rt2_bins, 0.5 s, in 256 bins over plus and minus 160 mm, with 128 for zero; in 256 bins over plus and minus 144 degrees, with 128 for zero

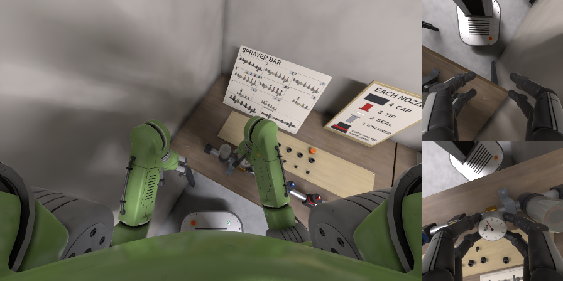R 347 -141 116, 1 0 -100, 71 70 0, 35, tips 19 -26 146, 18 25 146, -18 25 146, -18 -25 146. L 297 150 167, 0 1 -100, -1 100 1, 60, tips 18 38 147, 18 -38 147, -18 -38 147, -18 38 147. Base. Head 0 63. Camera 94 0 807, 45 0 -89, 0 -100 0

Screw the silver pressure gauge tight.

0 128 128 128 128 128 80 181 128 122 129 128 136 130 128 137 130 128 119 130 128 128 128 128 128 128 135 128 128 128 128 128 128 128 128 128 128 128 128 128 128 128 128 128
